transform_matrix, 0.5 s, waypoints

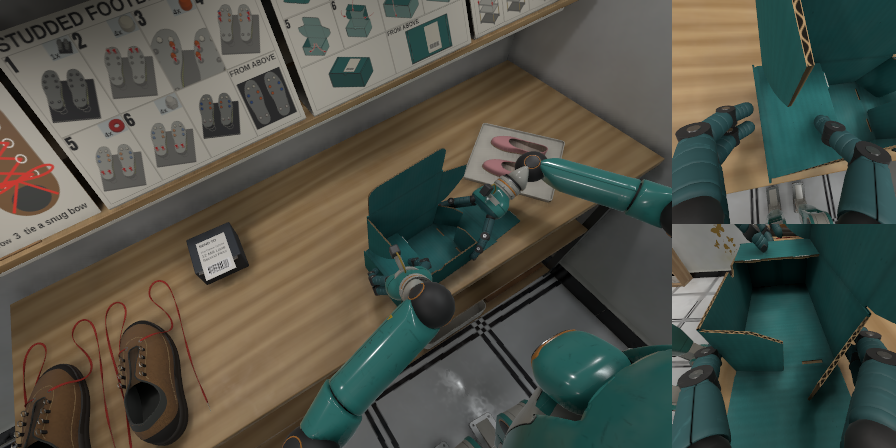R 502 -116 849, -3 89 -46, 100 3 0, 126, tips 0 -75 145, 12 78 145, -12 76 145. L 473 82 903, 62 -17 -76, -15 -98 9, 67, tips 0 43 145, 12 -41 147, -12 -41 147. Base. Camera 203 298 1636, 51 -19 -84, -48 -87 -10
right matrix: -0.014 1.000 -0.026 0.502 0.461 0.030 0.887 -0.116 0.887 0.000 -0.462 0.849; gripper: 0.126; thumb: 0.000 -0.075 0.145; index: 0.012 0.078 0.145; middle: -0.012 0.076 0.145
left matrix: 0.768 -0.150 0.623 0.473 -0.058 -0.985 -0.165 0.082 0.638 0.091 -0.765 0.903; gripper: 0.067; thumb: 0.000 0.043 0.145; index: 0.012 -0.041 0.147; middle: -0.012 -0.041 0.147
base: 0.000 0.000 0.000

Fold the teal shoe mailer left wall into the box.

right matrix: -0.017 1.000 -0.023 0.503 0.457 0.028 0.889 -0.116 0.889 0.005 -0.458 0.849; thumb: 0.000 -0.078 0.144; index: 0.012 0.082 0.142; middle: -0.012 0.080 0.144
left matrix: 0.717 -0.222 0.660 0.473 -0.172 -0.975 -0.141 0.087 0.675 -0.012 -0.738 0.906; gripper: 0.063; thumb: 0.000 0.038 0.146; index: 0.012 -0.041 0.146
